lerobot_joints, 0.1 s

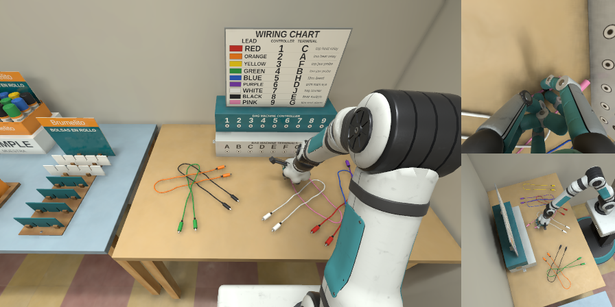R joints 8 22 122 11 16 54, 585 -63 852, 36 0 -93, 28 -95 11, 15, tips 0 22 111, 20 -6 147, 12 17 147, 2 -2 127, 21 10 85. Torso joints 608. Base. Head 0 45. Camera 24 186 1557, 71 0 -71, 0 -100 0
{"j1.pos": 8.3, "j2.pos": 21.7, "j3.pos": 121.7, "j4.pos": 11.1, "j5.pos": 16.1, "j6.pos": 53.9, "grip.pos": 9, "thumb_x.pos": 0.0, "thumb_y.pos": 22.4, "thumb_z.pos": 111.1, "index_x.pos": 19.6, "index_y.pos": -6.3, "index_z.pos": 146.8, "middle_x.pos": 11.9, "middle_y.pos": 16.8, "middle_z.pos": 146.7, "ring_x.pos": 1.8, "ring_y.pos": -2.1, "ring_z.pos": 127.0, "little_x.pos": 20.8, "little_y.pos": 9.8, "little_z.pos": 84.5, "t1.pos": 608.4, "forward.pos": 0.0, "left.pos": 0.0, "turn_left.pos": 0.0, "pan.pos": 0.1, "tilt.pos": 45.0}

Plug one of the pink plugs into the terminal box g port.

{"j1.pos": 8.4, "j2.pos": 21.6, "j3.pos": 121.8, "j4.pos": 11.2, "j5.pos": 16.1, "j6.pos": 53.8, "grip.pos": 15, "thumb_x.pos": 0.0, "thumb_y.pos": 28.2, "thumb_z.pos": 99.8, "index_x.pos": 19.6, "index_y.pos": -6.2, "index_z.pos": 146.4, "middle_x.pos": 11.7, "middle_y.pos": 16.6, "middle_z.pos": 146.1, "ring_x.pos": 6.9, "ring_y.pos": -9.3, "ring_z.pos": 116.9, "little_x.pos": 20.0, "little_y.pos": 7.0, "little_z.pos": 92.5, "t1.pos": 608.4, "forward.pos": 0.2, "left.pos": 0.1, "turn_left.pos": 0.0, "pan.pos": 0.0, "tilt.pos": 45.0}
